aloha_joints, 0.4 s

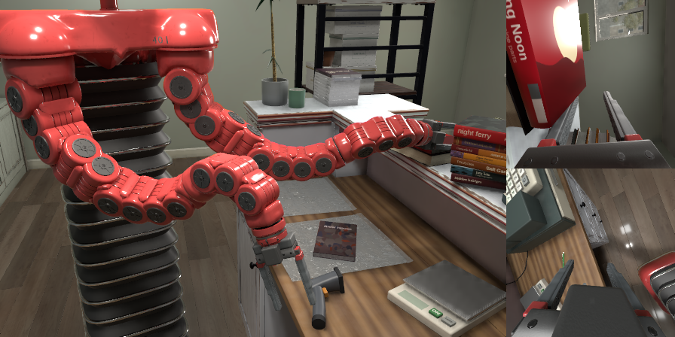R joints -29 16 -14 21 -27 -36 75, 591 217 210, 34 18 -92, -62 -70 -37, 64. L joints 59 18 1 16 -35 -16 -58, 376 912 403, 4 98 -19, 1 19 98, 49. Torso joints 770. Camera 1202 -182 778, -83 42 -36, 45 89 0
[1.034, 0.320, 0.025, 0.280, -0.607, -0.278, -1.012, 0.61, -0.499, 0.276, -0.242, 0.363, -0.466, -0.629, 1.307, 0.80, 0.770]

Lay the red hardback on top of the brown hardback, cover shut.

[1.160, 0.294, 0.033, 0.319, -0.401, -0.281, -1.192, 0.61, -0.499, 0.276, -0.242, 0.362, -0.466, -0.629, 1.308, 0.80, 0.770]
